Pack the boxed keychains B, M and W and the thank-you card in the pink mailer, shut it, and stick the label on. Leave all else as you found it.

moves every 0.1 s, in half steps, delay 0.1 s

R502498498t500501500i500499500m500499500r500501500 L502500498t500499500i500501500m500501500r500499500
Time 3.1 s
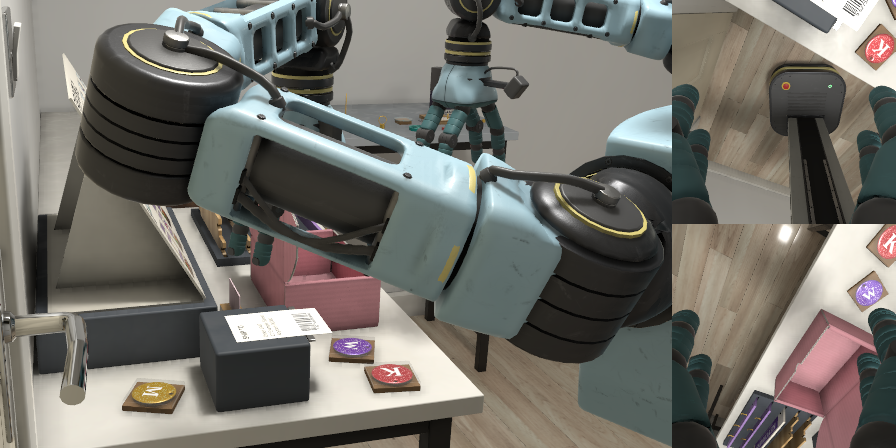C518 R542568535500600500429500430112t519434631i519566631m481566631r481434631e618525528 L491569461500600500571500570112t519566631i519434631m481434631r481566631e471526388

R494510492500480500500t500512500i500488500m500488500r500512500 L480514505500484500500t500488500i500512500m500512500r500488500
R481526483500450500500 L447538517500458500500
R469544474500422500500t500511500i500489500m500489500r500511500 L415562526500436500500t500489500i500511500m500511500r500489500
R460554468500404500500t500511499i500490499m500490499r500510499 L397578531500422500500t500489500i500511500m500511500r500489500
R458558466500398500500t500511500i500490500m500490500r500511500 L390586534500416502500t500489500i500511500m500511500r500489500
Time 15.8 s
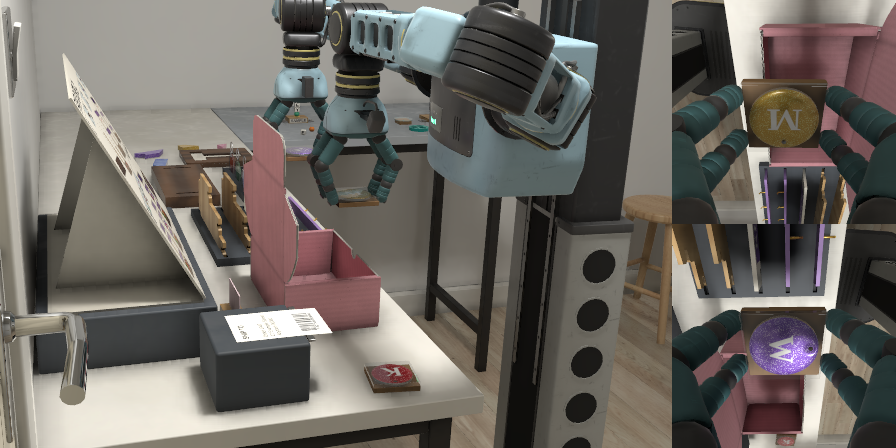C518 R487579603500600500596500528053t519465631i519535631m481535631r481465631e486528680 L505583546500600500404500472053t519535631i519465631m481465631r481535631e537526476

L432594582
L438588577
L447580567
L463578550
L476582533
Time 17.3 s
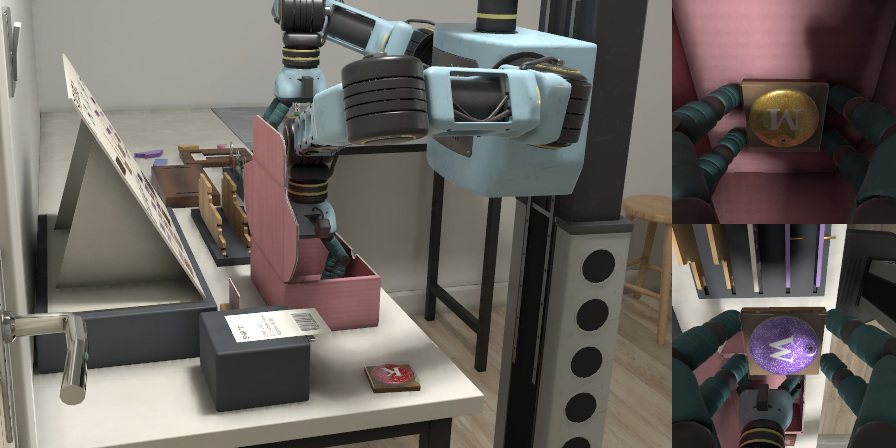C518 R487579603500600500596500528053t519465631i519535631m481535631r481465631e486529680 L492622561500600500404500472061t519539631i519462631m481462631r481538631e514540493

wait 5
R502500498
hold
hold
hold
L502454500
R504502494 L504410498t500494500i500506500m500506500r500494500
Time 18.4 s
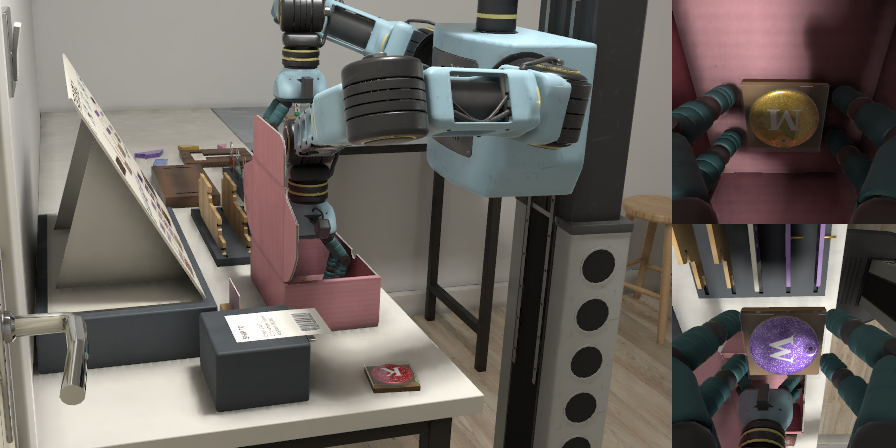C518 R487579603500600500596500528053t519465631i519535631m481535631r481465631e486529679 L492621561500600500404500472064t519540631i519460631m481460631r481540631e514540493

R510514461 L509378485t500488500i500512500m500512500r500488500
R518530425 L520372469502500502500t500488500i500512500m500512500r500488500
R522542393 L533384440506500502500t500488500i500512500m500512500r500488500
R526550375 L545396412508500504500t500488500i500512500m500512500r500488500
R527552368 L553406393510500503500t500488500i500512500m500512500r500488500
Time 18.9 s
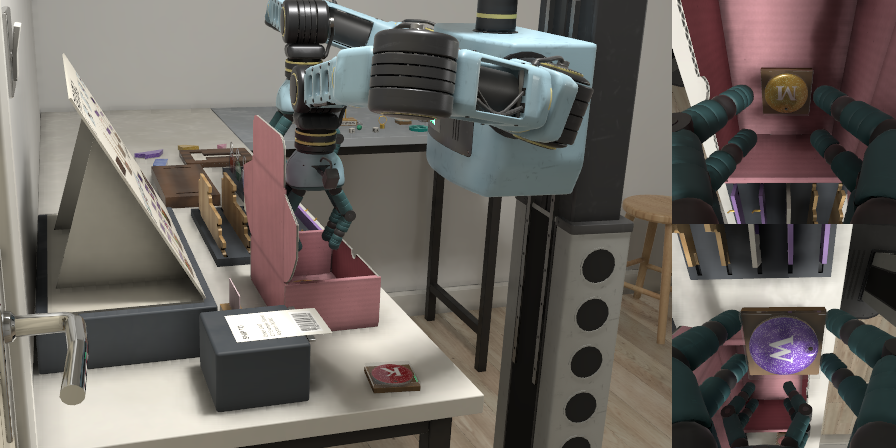C518 R490585590500600501596500528053t519465631i519535631m481535631r481465631e481529665 L495599554498600503404499471033t519524631i519475631m481475631r481525631e525531483

R527552368 L554410385510500503500t500497500i500503500m500503500r500497500e647496404
R527552370 L548410381508500504500t500496499i500507498m500507498r500492498
R523552371 L536410380508500504500t500497500i500505500m500505500r500495500
R519552373 L514410381510500503500t500497499i500505499m500505499r500495499
R516550377 L488414384512500503500t500495499i500508498m500508498r500492498
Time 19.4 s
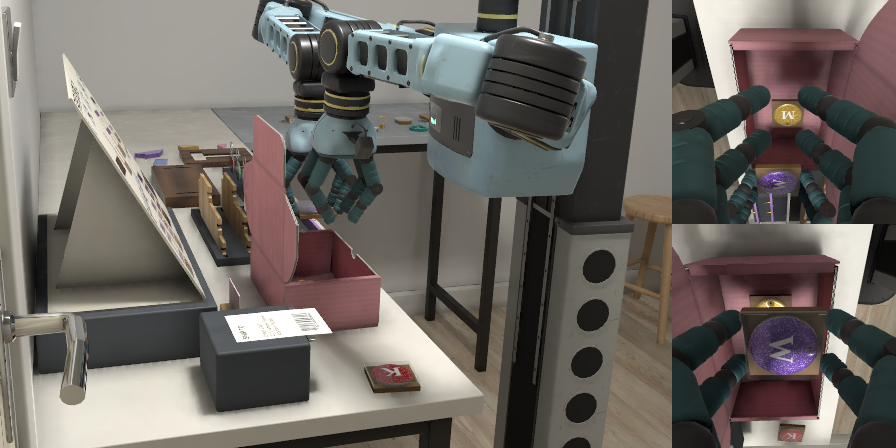C518 R494595565501600501596499528053t519465631i519535631m481535631r481465631e478532639 L503582532495599510404498471015t519516631i519484631m481484631r481516631e554533468

R512544391 L450424394512500505500t500499500i500501500m500501500r500498500
R509540411496498502500 L415440410512500505500t500497499i500505498m500505498r500495498
R505548440 L386466432510500505500t500501501i500500501m500500501r500500501
R502566464 L369494453510500507500t500497499i500505499m500505499r500495499e443486515
R501586482 L369534477510500507500t500501501i500499501m500499501r500501501
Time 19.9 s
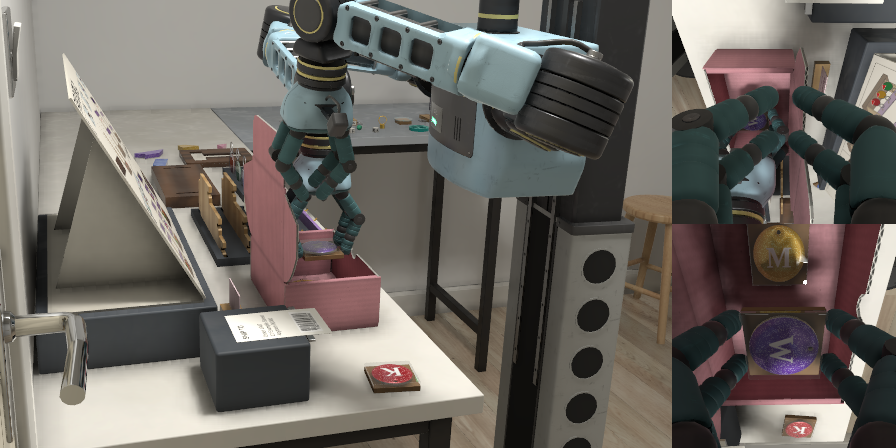C518 R496606548500600501596500529053t519465631i519535631m481535631r481465631e482538622 L485572514491598519404497471007t519513630i519490629m481489630r481510630e556534467

R502600492 L380568498511500509500i500497501m500497501r500504501
R502594498 L403598519510500507500t500502501
R502578500t500506499i500490499m500490499r500510499 L428616538510500507500i500497501m500497501
R502550502t500502500i500497500m500497500r500503500 L454616546508498508500
Rt500499500i500501500m500501500r500499500 L477608551
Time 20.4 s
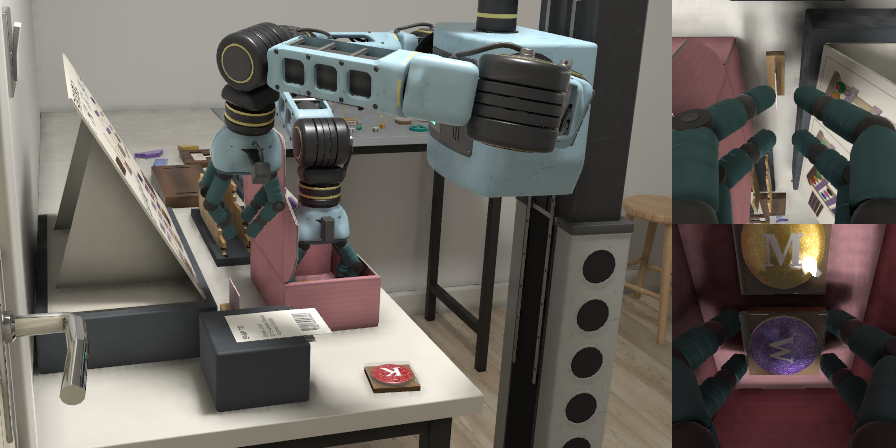C518 R496621547500600500596500529054t519465631i519535631m481535631r481465631e482546619 L469588518488596526404496471012t519514631i519486631m481486631r481514631e544537470

Rt500497500i500503500m500503500r500497500 L493594548
R502502504500500500500t500495500i500505500m500505500r500495500 L500580546
Ri500504500m500504500 L502556532
L503532520
Ri500502500m500503500
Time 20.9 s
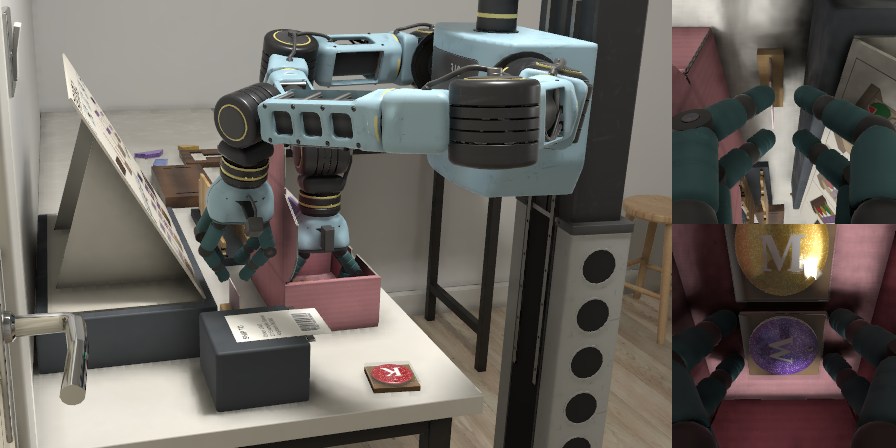C518 R496622547500600500596500529063t519460631i519539631m481539631r481460631e482546619 L467603525487596526405495470012t519514631i519486631m481486631r481515631e540541471

Ri500502500
Ri500501500m500503500
hold
hold
hold
Rm500499500
Rm500499500
R500500504
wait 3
R500454502m500499500
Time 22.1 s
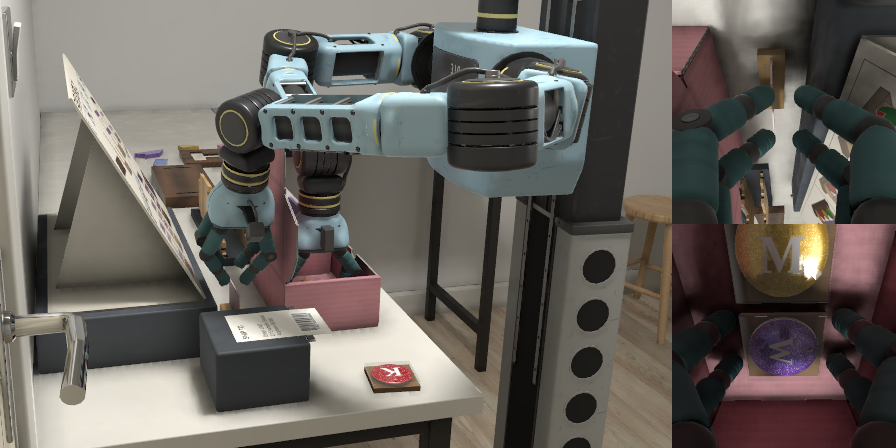C518 R496622547500600500596500529065t519460631i519541631m481541631r481460631e482546620 L468603525486595527405495470012t519514631i519486631m481486631r481515631e540541471

R500410504t500497500i500502500m500502500r500497500
R503378520500496500500
R504378542500490500500i500502500
R504402580500480500500
R502428612500472500500
